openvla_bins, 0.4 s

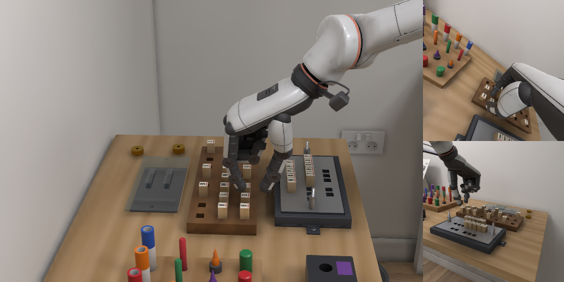R 74 72 1103, -3 89 46, -99 -7 8, 7, tips 21 45 177, 22 88 178, 9 60 103, -14 57 91, -31 57 81. Base. Camera 642, -2 -90 -44

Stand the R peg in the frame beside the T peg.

120 153 133 128 128 128 15 128 128 128 128 128 128 127 130 130 128 128 129 128 127 129 128 128 128
